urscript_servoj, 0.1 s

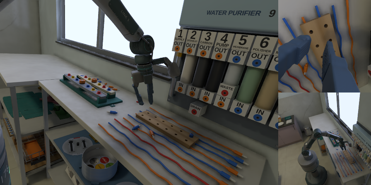R joints -7 36 92 -11 38 123, 687 47 932, 27 -9 -96, 91 -30 29, 27. Torso joints 134. Base. Camera 292 -493 1197, 50 80 -33, 87 -48 15
servoj([-0.1173, 0.6211, 1.6002, -0.1973, 0.6617, 2.1511])
rq_move(177)
set_torso([0.134])
set_base([0.000, 0.000, 0.0000])

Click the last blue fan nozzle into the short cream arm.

servoj([-0.0212, 0.6798, 1.5094, -0.1841, 0.6820, 2.1029])
